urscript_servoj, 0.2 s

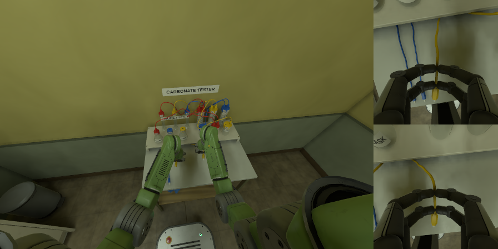R joints -4 3 22 88 134 124 -125, 544 -181 105, 23 -3 -97, -9 -100 1, 0, tips 19 -9 132, 18 6 132, -18 6 132, -18 -10 132. L joints -26 -14 63 51 143 106 -109, 513 1 99, 22 -5 -97, -19 -98 1, 0, tips 18 9 132, 18 -6 133, -18 -7 133, -18 9 132. Torso joints 744. Base. Camera 113 -11 831, 68 -9 -73, -13 -99 0
servoj([-0.0623, 0.0443, 0.3857, 1.5434, 2.3370, 2.1674, -2.1894]) # right
rq_move(255) # right
set_thumb([0.019, -0.009, 0.132]) # right
set_index([0.018, 0.006, 0.132]) # right
set_middle([-0.018, 0.006, 0.132]) # right
set_ring([-0.018, -0.010, 0.132]) # right
servoj([-0.4556, -0.2431, 1.1020, 0.8954, 2.5037, 1.8493, -1.8959]) # left
rq_move(255) # left
set_thumb([0.018, 0.009, 0.132]) # left
set_index([0.018, -0.006, 0.133]) # left
set_middle([-0.018, -0.007, 0.133]) # left
set_ring([-0.018, 0.009, 0.132]) # left
set_torso([0.744])
set_base([0.000, 0.000, 0.0000])

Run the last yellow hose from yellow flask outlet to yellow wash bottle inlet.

servoj([-0.0474, -0.0158, 0.3449, 1.6910, 2.4088, 1.8813, -1.9765]) # right
set_thumb([0.019, -0.002, 0.128]) # right
set_index([0.018, -0.006, 0.125]) # right
set_middle([-0.018, -0.006, 0.125]) # right
set_ring([-0.018, 0.003, 0.125]) # right
servoj([-0.4638, -0.2817, 1.0550, 1.0397, 2.5528, 1.5990, -1.7651]) # left
rq_move(254) # left
set_thumb([0.018, 0.003, 0.128]) # left
set_index([0.018, 0.002, 0.128]) # left
set_middle([-0.018, 0.002, 0.128]) # left
set_ring([-0.018, 0.000, 0.127]) # left
